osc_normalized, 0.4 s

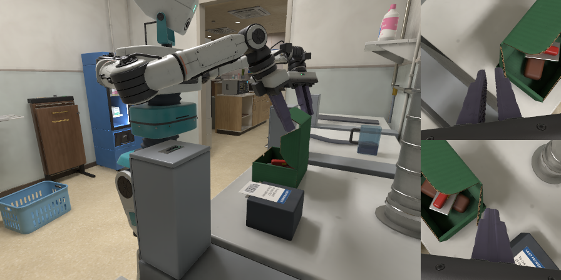R 584 -58 1069, 33 35 -88, 72 -69 -1, 0. L 571 239 1070, 36 -32 -88, -66 -75 1, 14. Base. Camera 763 -724 1206, -54 80 -26, 83 56 -1

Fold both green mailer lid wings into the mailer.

[0.049, -0.018, 0.008, -0.058, 0.060, 0.048, 1.00, 0.051, 0.016, 0.005, 0.053, 0.056, -0.056, 1.00, 0.000, 0.000, 0.000]
